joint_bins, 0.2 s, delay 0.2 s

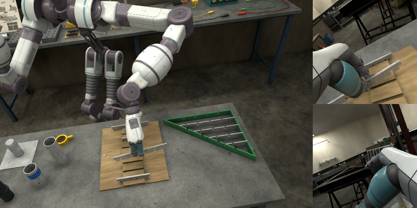R joints 69 7 -15 133 26 -86 69, 659 30 487, 39 83 -41, 90 -23 38, 119, tips 21 -14 152, 30 130 154, 6 130 155. L joints 63 92 -55 108 45 -55 74, 624 659 72, 6 4 -100, -79 -61 -8, 0, tips 22 -48 153, 33 -69 155, 9 -69 154. Torso joints 471. Base. Camera 1122 1021 890, -66 -32 -68, -37 93 -8

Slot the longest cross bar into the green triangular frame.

129 128 128 128 128 127 128 255 128 128 128 128 128 128 128 128 128 142 136 113 127 131 116 144 1 128 128 128 128 128 128 128 128 128 127 128 128 128
